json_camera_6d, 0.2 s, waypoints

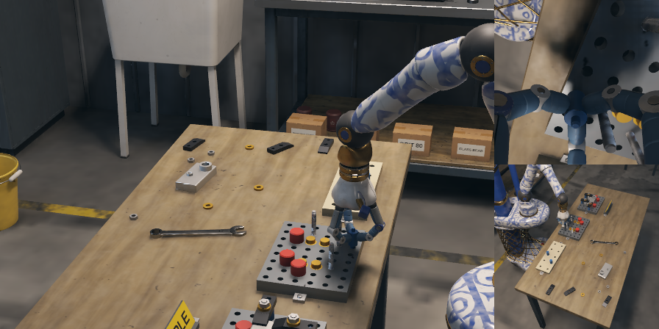R 220 155 1716, 4 89 45, -92 -14 37, 15, tips 0 -16 132, 12 7 132, -14 8 132. Base. Camera 944, -2 -90 -44
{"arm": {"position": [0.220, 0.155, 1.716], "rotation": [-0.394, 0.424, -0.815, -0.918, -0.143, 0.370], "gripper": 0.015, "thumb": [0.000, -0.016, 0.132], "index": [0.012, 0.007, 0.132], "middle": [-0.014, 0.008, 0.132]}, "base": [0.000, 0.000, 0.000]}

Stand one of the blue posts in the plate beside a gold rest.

{"arm": {"position": [0.220, 0.161, 1.719], "rotation": [-0.395, 0.423, -0.816, -0.918, -0.144, 0.369], "gripper": 0.000, "thumb": [0.000, -0.009, 0.129], "index": [0.004, 0.002, 0.126], "middle": [-0.004, 0.002, 0.126]}, "base": [0.000, 0.000, 0.000]}
